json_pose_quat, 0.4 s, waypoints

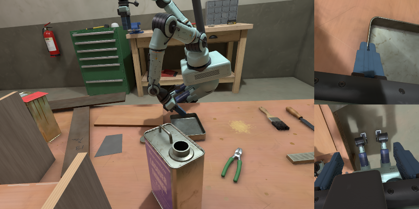R 363 3 486, 0 0 -100, 0 -100 0, 94. L 10 417 38, -67 -9 -74, -14 99 0, 2. Camera 41 1247 520, 12 -89 -45, -99 -9 -8
{"right": {"position": [0.363, 0.003, 0.486], "rotation": [0.000, 1.000, 0.000, 0.000], "gripper": 0.094}, "left": {"position": [0.010, 0.417, 0.038], "rotation": [0.359, 0.063, -0.931, 0.025], "gripper": 0.002}}

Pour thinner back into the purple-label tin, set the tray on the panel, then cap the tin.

{"right": {"position": [0.364, 0.003, 0.486]}, "left": {"position": [0.009, 0.427, 0.078], "rotation": [0.355, 0.062, -0.933, 0.026], "gripper": 0.000}}
